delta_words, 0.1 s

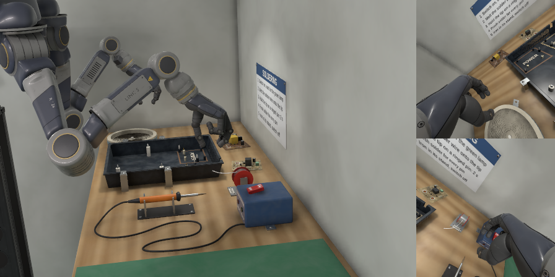R -13 407 1254, -2 100 0, 99 2 14, 30, tips 15 24 124, 24 69 125, 6 69 125, -10 40 66, -21 39 60. L -248 421 1829, 0 100 0, -99 0 -14, 31, tips 15 -24 124, 23 -70 126, 7 -70 125, -10 -40 66, -21 -39 60. Base. Camera 584, -2 30 95, 100 5 0

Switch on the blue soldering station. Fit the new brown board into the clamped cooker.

R right 29 down 13 near 25 tipnear 1 tipleft 5 open 1t500500500i500499500m500500500r500500500l500500500 L right 34 down 6 near 7 ccw 1 open 1t500500500i500500500m500500500r500500500l500500500 B500500500
